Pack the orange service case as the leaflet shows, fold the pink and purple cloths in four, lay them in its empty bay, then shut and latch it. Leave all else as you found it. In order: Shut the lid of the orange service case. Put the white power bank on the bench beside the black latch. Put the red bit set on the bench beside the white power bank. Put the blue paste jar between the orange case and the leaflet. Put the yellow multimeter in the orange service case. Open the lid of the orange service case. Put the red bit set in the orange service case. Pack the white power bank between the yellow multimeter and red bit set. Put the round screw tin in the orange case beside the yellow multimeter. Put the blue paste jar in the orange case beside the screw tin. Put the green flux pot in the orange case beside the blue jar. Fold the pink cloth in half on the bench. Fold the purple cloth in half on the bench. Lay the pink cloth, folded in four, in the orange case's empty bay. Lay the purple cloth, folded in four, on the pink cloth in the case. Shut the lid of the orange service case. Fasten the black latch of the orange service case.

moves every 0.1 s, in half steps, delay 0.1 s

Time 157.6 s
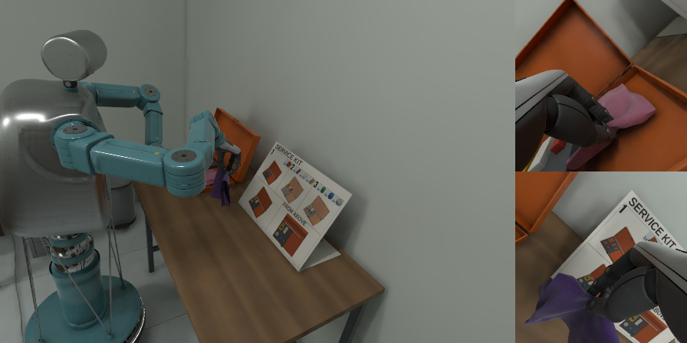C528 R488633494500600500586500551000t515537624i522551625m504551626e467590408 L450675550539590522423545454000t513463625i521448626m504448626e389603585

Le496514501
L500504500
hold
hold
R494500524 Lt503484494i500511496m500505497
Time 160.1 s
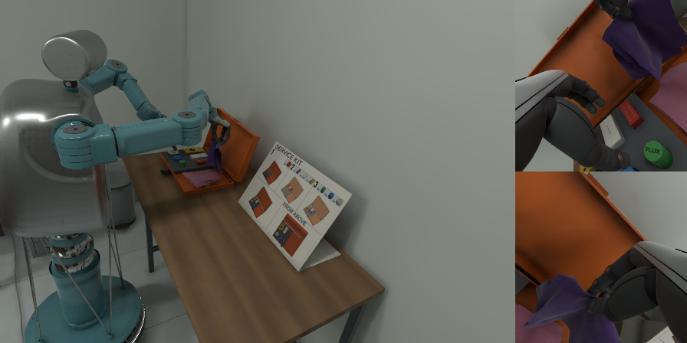C528 R473635564500600500586500551000t515537624i522551625m504551626e454590477 L430650582523596513413526458071t516497624i521411625m504411625e343584608

L459462591492506515500
L457460589492506515500
L457460589492506515500
L459462589492508515500
L460464584494508514500
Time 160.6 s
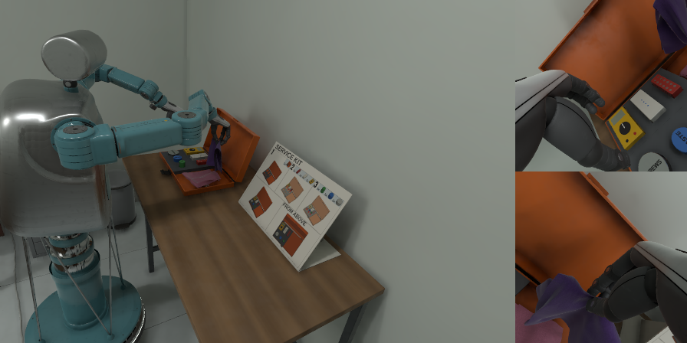C528 R473635564500600500586500551000t515537624i522551625m504551626e454590477 L418640606509599505409511461071t516497624i521411625m504411625e319583608

L467470568495506512500
L476480548496504509500
L489490526498502507500
hold
hold
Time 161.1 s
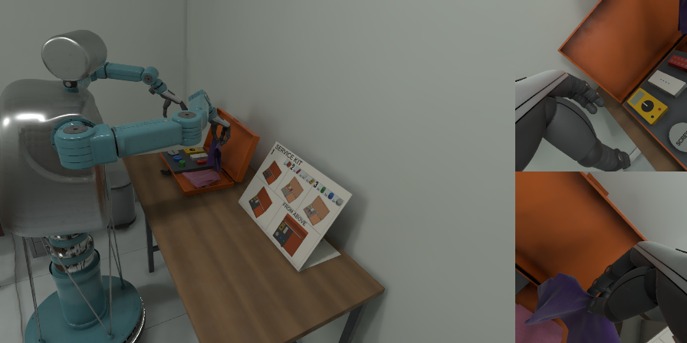C528 R473635564500600500586500551000t515537624i522551625m504551626e454590477 L410633621500600499406500465071t516497624i521411625m504411625e315584606

hold
hold
hold
hold
hold
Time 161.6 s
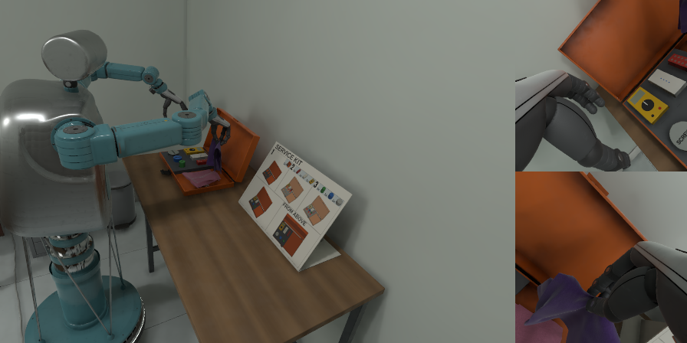C528 R473635564500600500586500551000t515537624i522551625m504551626e454590477 L410633621500600500406500465071t516497624i521411625m504411625e315584607

hold
R502520501
R503540503
R498558501501500498500
R491564496504500493500
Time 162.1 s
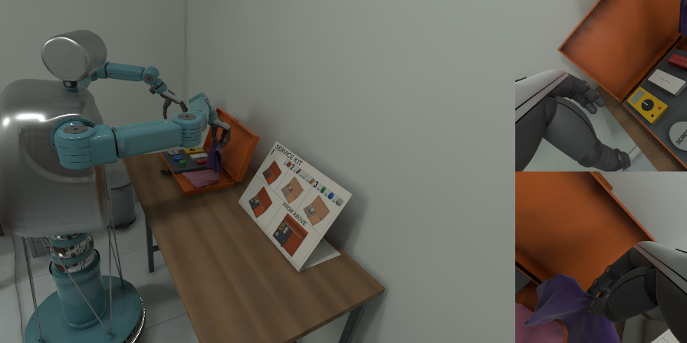C528 R474639564500600500586500551000t515537624i522551625m504551626e454592478 L410633621500600500406500465071t516497624i521411625m504411625e315584606

R475560484509500487500 L499500498
R457550475512500482500e518524474
R450546471512500478500e512520478
R448546471512500478500e506526486
R448546471513500480500e502532491
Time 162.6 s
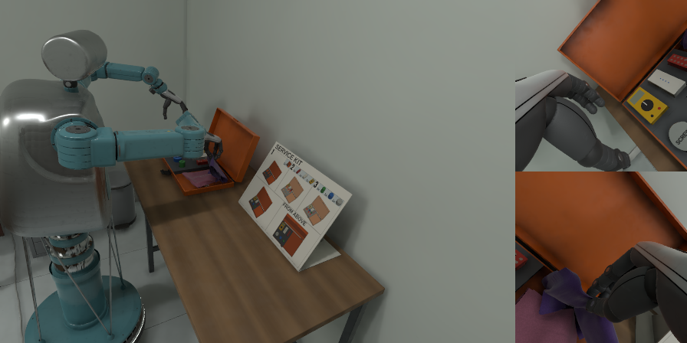C528 R466654560514599508585484550000t515537624i522551625m504551626e457600473 L410633621500600500406500465071t516497624i521411625m504411625e315584606

R449546469513500480500e496534499
R450544471511500480500
R451544472509500481500
R455542473510502483500
R458536477508500485500
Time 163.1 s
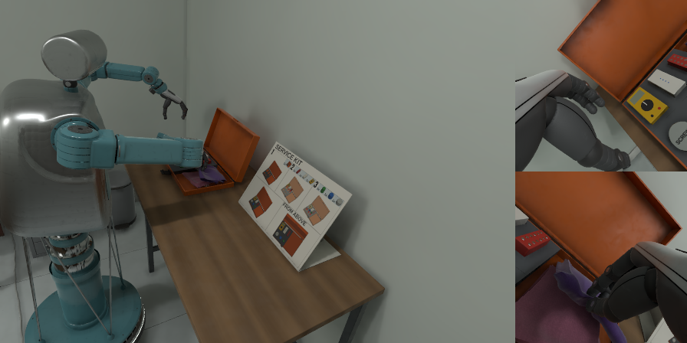C528 R454666552532593519580463547000t515537624i522551625m504551626e456609472 L410633621500600500406500465071t516497624i521411625m504411625e315584606

R463530479506500490500
R470522483504500493500
R483514490
hold
hold
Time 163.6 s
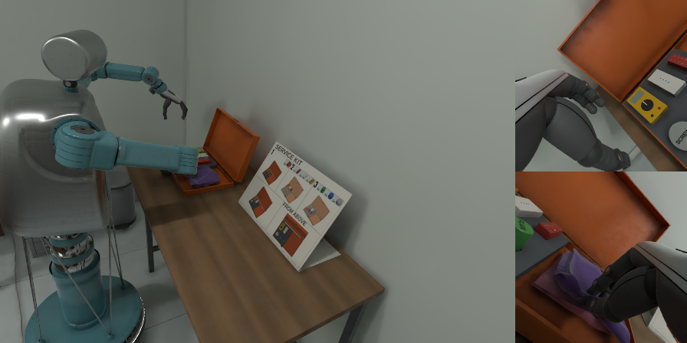C528 R445673548540588524576453545000t515537624i522551625m504551626e452617474 L410633621500600500406500465071t516497624i521411625m504411625e315584606

R500500500
hold
hold
R499500498
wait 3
R500498500t502512496i498494497m500497498 L518488503501496498500
Rt501502498i499504499m500506499 L538474508503494495500
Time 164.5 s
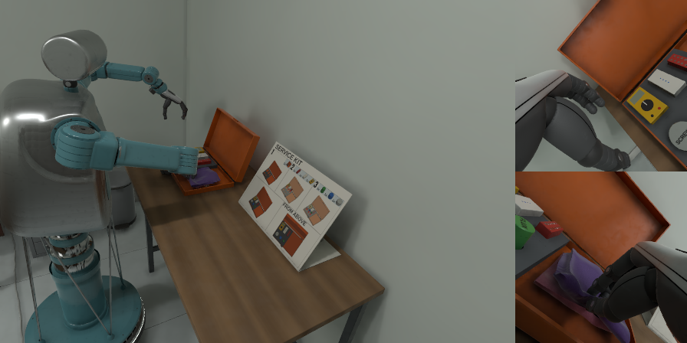C528 R445673547540588524576453545000t515537624i522551625m504551626e452617474 L410633621500600500406500465071t516497624i521411625m504411625e315584606

R502496499t501491500i499515501m500515500 L560460514503492495500
Rt501487501i500514500m500515500 L576450518504488493500
R500496500t500487501i500514500m500512500 L584444518506486492500
R500496500t500493500 L584444518506488490500
R500494500i500504500m500502500 L585450521504488491500e576464491
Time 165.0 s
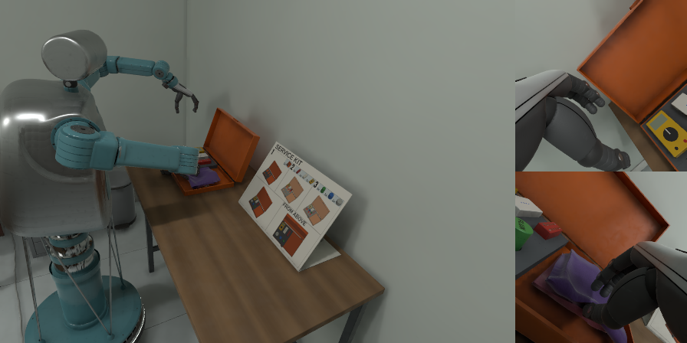C528 R445672547540588524576453545025t515527624i521566625m504567625e453616474 L426622625505600503410506457071t516497624i521411625m504411625e329576608

R500492500i500501500 L588458525506490490500
R498480499 L591472528507494490500
R496466495 L594486531507496488500
R497454488498498501500 L595496535507498488500
R497450476495496504500 L591504534507498490500
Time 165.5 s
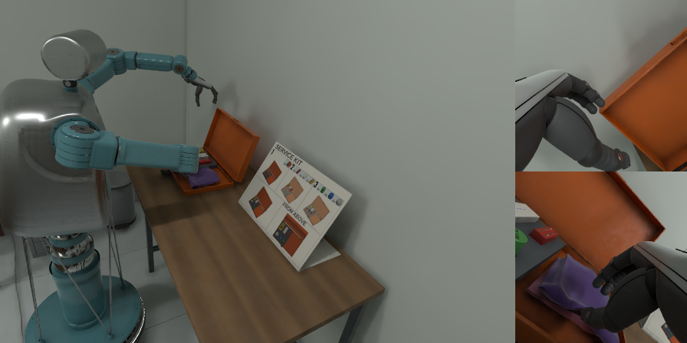C528 R445667547540588524576453545031t515524624i521569625m504569625e454614473 L451613632513599508414516451071t516497624i521411625m504411625e351571604

R505456451489490512500 L577522528506500490500e576522476
R512468426482486518500e553458429 L555540520506500492500
R513474413481482520500e552456412 L521554509505500495500
R512476411479480521500e547456401 L495560497
R514478411479480523500e538458392 L484556494
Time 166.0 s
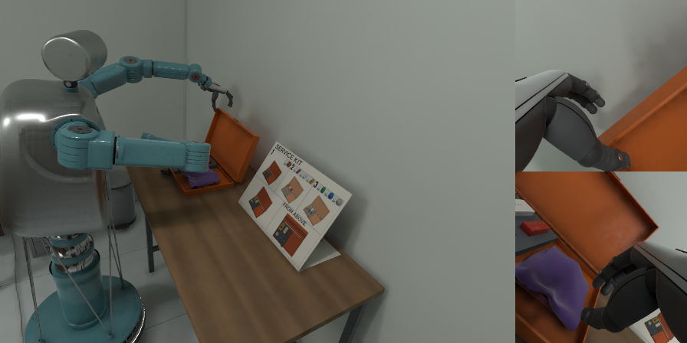C528 R446657532528594517575467557031t515524624i521569625m504569625e464605459 L468620638520597512416524451071t516496624i521411625m504411625e368577600

R514478411481482522500e530458385 L486548494
R514480411482482524500e518460381 L492528494
R513480415484482523500e507464379
R510482433488484518500e499472401
R508488454491488513500
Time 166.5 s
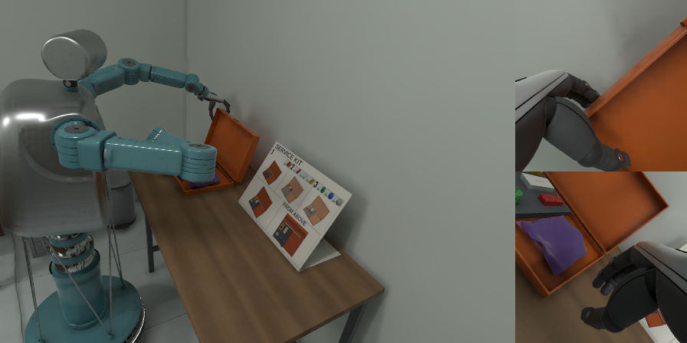C528 R448652508506600504568493573031t515524624i521569625m504569625e471594428 L465629636521597512416524451071t516496624i521411625m504411625e365579602

R506494476
hold
hold
hold
hold
hold
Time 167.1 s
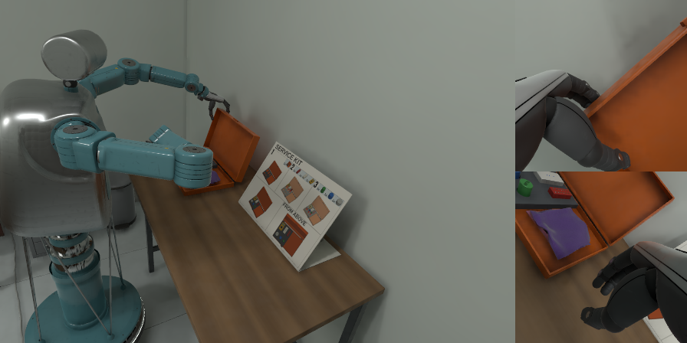C528 R449650501500600500564500577031t515524624i521569625m504569625e470592419 L465629636521597512416524451071t516496624i521411625m504411625e365579602

L500498500
hold
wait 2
L481494491
L460486478501500498500
L441480469503500495500
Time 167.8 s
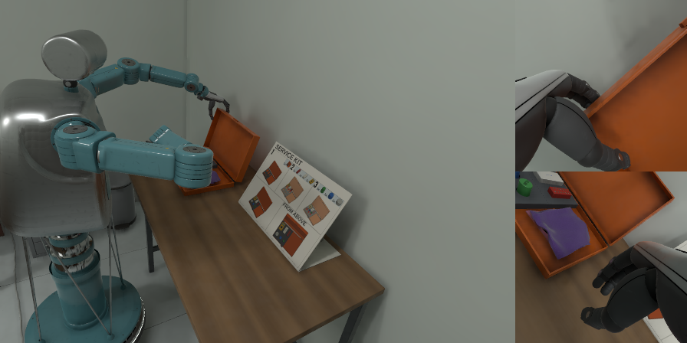C528 R449650501500600500564500577031t515524624i521569625m504569625e470592419 L464629636521597512416524451071t516496624i521410625m504411625e363578602

L431480461504500493500
L428484458506500490500i500503500
L425492457507500488500e406506514
L425500455508500485500
L425506455508500485500i500502501
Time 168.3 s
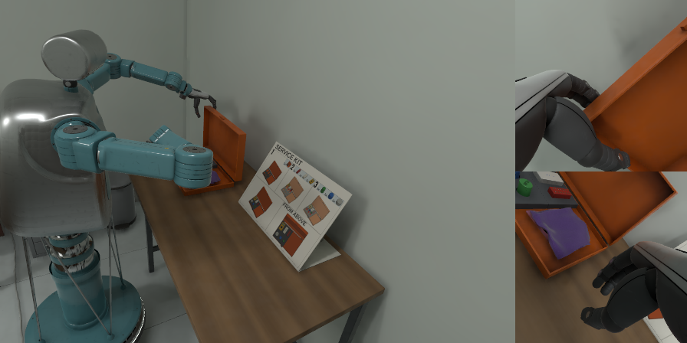C528 R449650501500600500564500577031t515524624i521569625m504569625e470592419 L447624626529594517419534453071t516496624i521410625m504411625e340577608

L427512454508500483500
L429520456510500483500m501500501
L432532459508500485500
L435542462509502487500
L442552465509502487500i500499500
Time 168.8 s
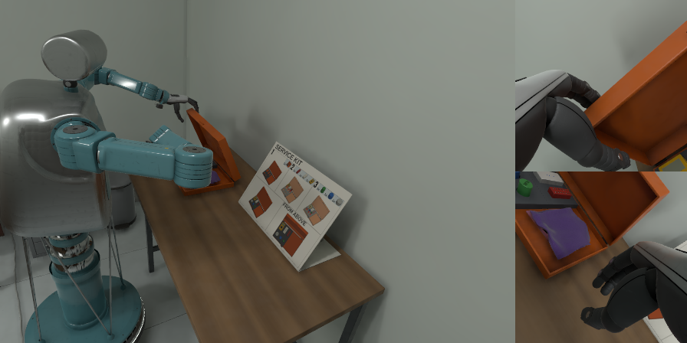C528 R449650501500600500564500577031t515524624i521569625m504569625e470592419 L428628615543587525426550456070t516496625i521411626m504410626e318588608

L447558467507500488500
L452564470507500488500
L456568475507500488500
L463572479507500490500m499500499
L470576482506500492500t499498500
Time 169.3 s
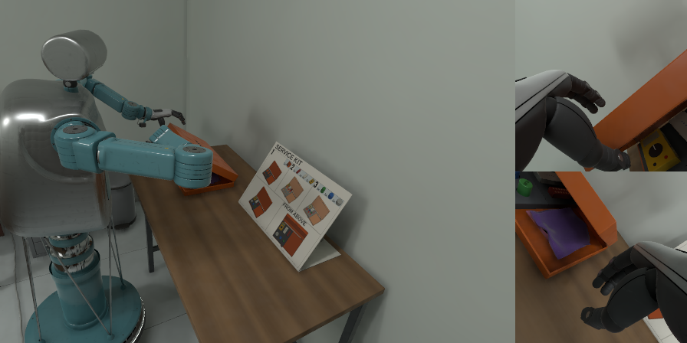C528 R449650501500600500564500577031t515524624i521569625m504569625e470592419 L414643607553579531432562460072t516497624i521411626m505410626e306596604

L477572484
L480566487501502498500
L480554489503502497500t500497500
L480544489e504522499
L482532488e501518498
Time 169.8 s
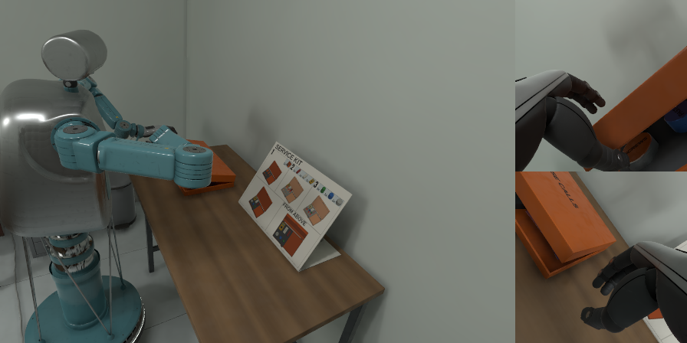C528 R449650501500600500564500577031t515524624i521569625m504569625e470592419 L407661603557575533435566462071t515496624i521411626m504411625e310600605

L483524490
L485514490
L480510489500500500500
L478502488
L477498486t500501500
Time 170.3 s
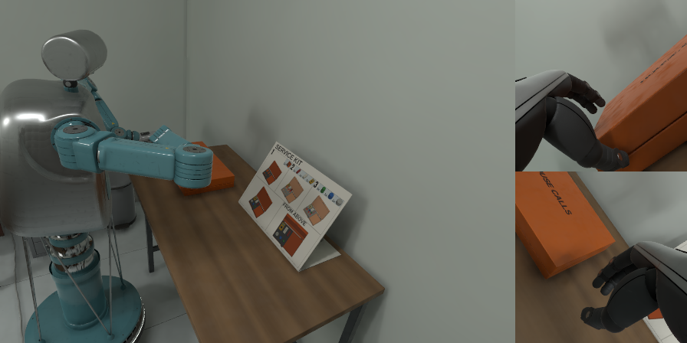C528 R449650501500600500564500577031t515524624i521569625m504569625e470592419 L402667600558574534436567463069t515495624i521411626m504411625e310603605

L485496492
hold
hold
hold
R494504524500498500500t500504500i500495500m500495500 L507500479500506500500t500505500i500495499m500495500
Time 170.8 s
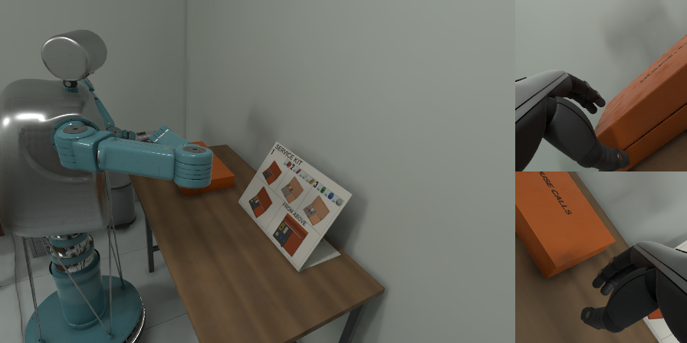C528 R449650501500600500564500577031t515524624i521569625m504569625e470592419 L399667598558574534436567463070t515495624i521411626m504411625e307603604

R490506553500494500500 L512500455500516500500
R486510581500490500500t500504500 L520500430500524500500i500496500
R482510597500488500500m500499500e499502598 L527500411499530498500t500502500
R480512605500488500500t501511497i500493498m500497499e492500604 L531500404499534496500
R481512607500488500500t499500500i500499500m500499500 L528500402499536496500
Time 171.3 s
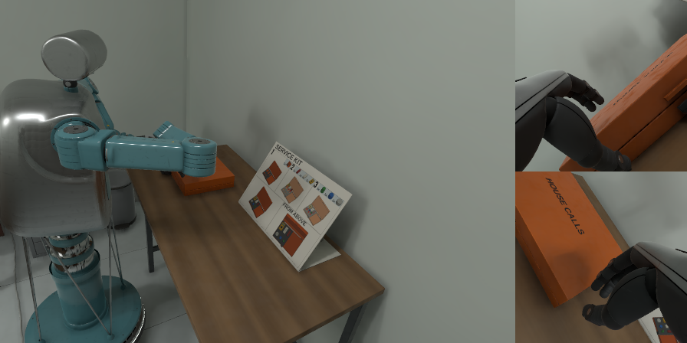C528 R446652520500600499558500581021t515528624i521564625m504564625e471593435 L404666581564574522430568476080t515500624i521405626m504406625e311605605

R481514607502488499500t500506499i500495499m500497500 L528502407501534496500e535532500
R481516601502488501500t499496502i500503501m500501501 L529506413502528493500
R485530571502492501500 L531518435501518496500
R493544540502496499500m500502500 L532526458499510498500
R498544515 L531520485
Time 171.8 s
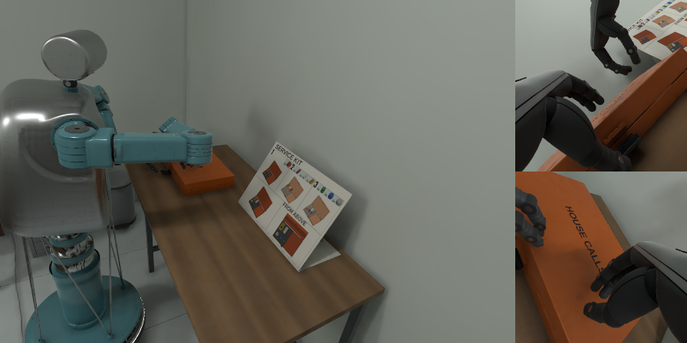C528 R441658544500600500550501586018t515530625i521563625m504564625e465596458 L412669559570571507429570493080t515501624i521406626m504406625e323614605

R501532504i500501500 L530506504
R500524500e498508501 L524488510
R500518500 L515474508
R499516498 L515468510
L515472510t500497501
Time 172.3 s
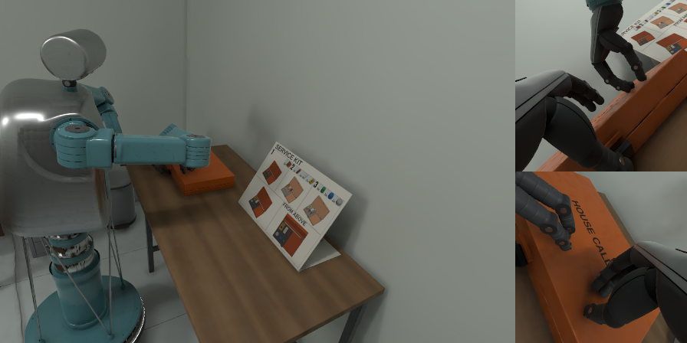C528 R441664545500600500550500587020t514529625i521564625m504564625e464600460 L419666559570571506429571494082t515502624i521406626m504406625e328615606

Rt502500500 L518476512t500497500
L518480512
L517488510
R501514498t503500500 L517496510
L518498512t499497501
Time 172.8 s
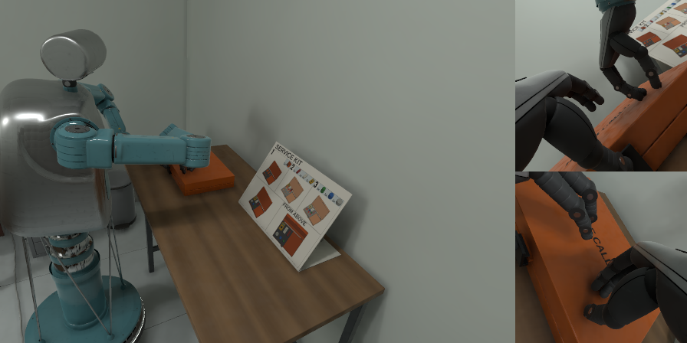C528 R441664545500600500550500587020t514529624i521564625m504564625e464600460 L422662561570571506429570494083t516503624i521406626m504406625e328613606

L520498513t498495501
L523500514t497493501e516496504
Rt503500500 L523502514t495489501
L520504513t494487502
Rt504500500 Lt493485502
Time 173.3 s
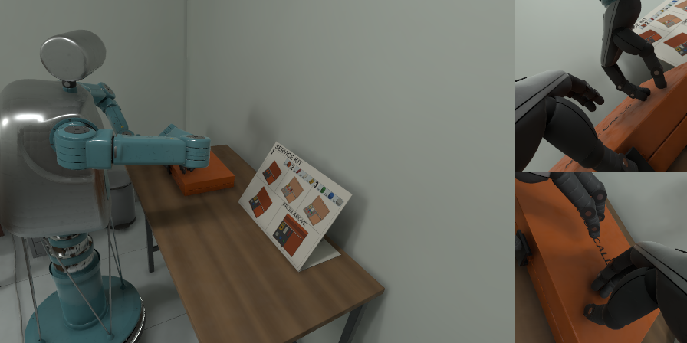C528 R441664545500600500550499587020t514529624i521565625m504564625e464601460 L424662563569573505428569493088t519508623i521406626m504406625e330611607

Rt503500500 Lt492484502
Rt502504500i500497500m500499500 Lt492482502
R502510499t501506499i500496499m500498499 L514502513t491480501
R502492499t501500500i500502500m500503500 L507486519505498495500t491479501
R505468495t500487501i500513501m500514501 L498466530504498499500t490478501
R513446473t500478501i500521501m500516501 L484446554503500510500t489478501
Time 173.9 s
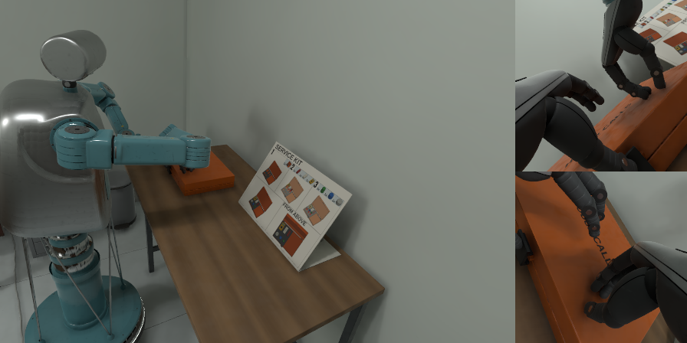C528 R441664545500600500550500587016t515532623i521563625m504564625e464601460 L424661563568573505427568492086t519506624i521406626m504406625e329611607

R521442444t500481500i500517500m500516500e523458442 L471442573502500522500t489478500
R531460425t500489500e525466420 L463458569500502529500t499498500
R536480415e522480409 L461470561498500530500t505511500
R536490415e517488406 L458478549496500530500t506514500
R535490417e511490406 L457480539496500530500
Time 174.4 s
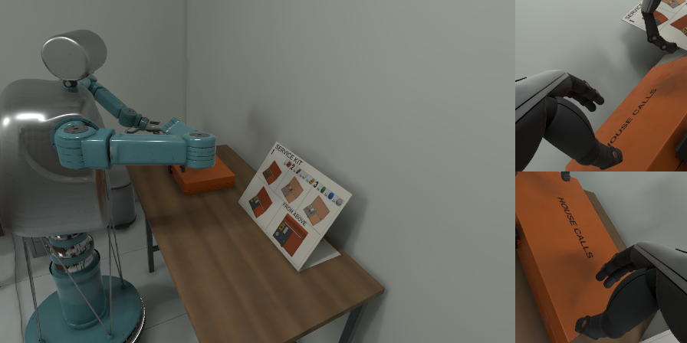C528 R447653530500600501550499587059t515510624i521584625m504584625e470593444 L416650580552585505415552493070t511491625i521406626m504406625e309597605

R534490415e503490401 L457482525496500528500
R536490409e495490393 L459488510496500524500t501502500
R540488406e486490385 L466494499499500517500
R541488403e475492384
R539488404e465494385 L496500499
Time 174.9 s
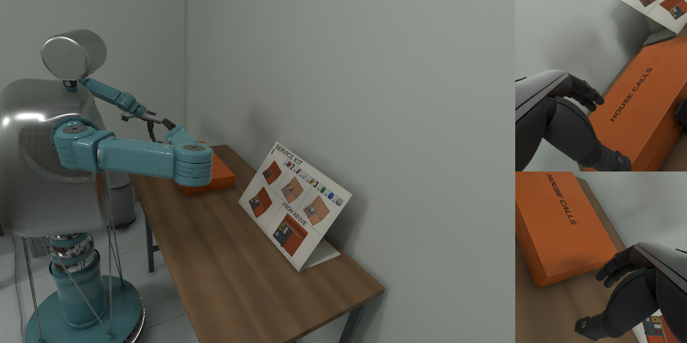C528 R457649506500600501550499587060t515509625i521584625m504584625e469590416 L405646585532595503406532491080t515501624i521406626m504406625e297595600

R539488404e455496386
R536490413
R527492434
R518496460
R510498483
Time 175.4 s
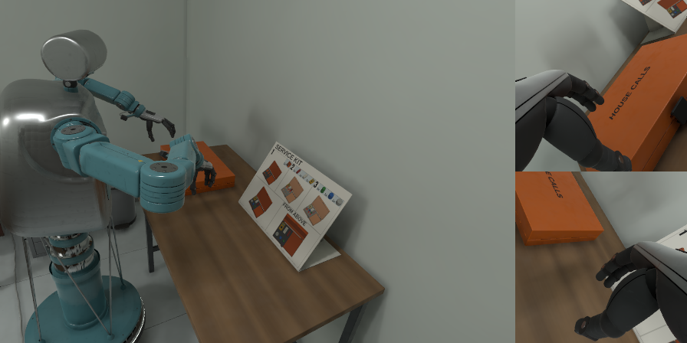C528 R466647483500600501550499587060t515509625i521584625m504584625e458590389 L404646585531595503405531491080t515501624i521406626m504406625e297595600

R503500495
hold
hold
hold
hold
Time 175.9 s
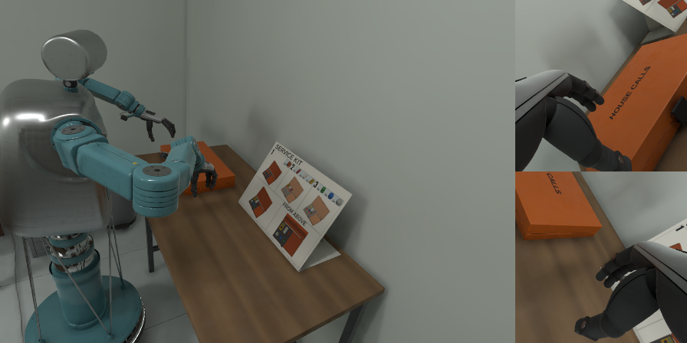C528 R468646480500600500550500587060t515509625i521584625m504584625e457590386 L404646585531595503405531491080t515501624i521406626m504406625e297595600

hold
hold
hold
hold
hold
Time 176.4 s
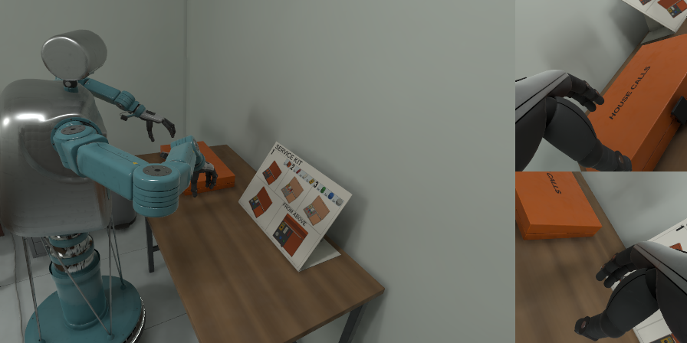C528 R468646480500600500550500587060t515509625i521584625m504584625e457590386 L404646585531595503405531491080t515501624i521406626m504406625e297595600

done
